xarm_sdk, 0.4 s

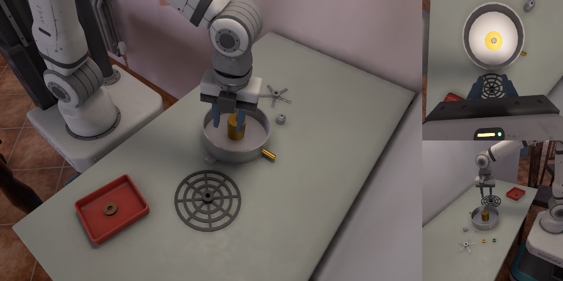R 477 131 142, 0 0 -100, 89 45 0, 41. Camera 719 -205 604, -40 47 -79, 75 66 1
arm.set_servo_cartesian([477.4, 131.3, 141.6, 179.9, 0.1, 117.0])
arm.set_gripper_position(313)

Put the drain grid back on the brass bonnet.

arm.set_servo_cartesian([500.6, 67.1, 109.3, 180.0, 0.3, 169.0])
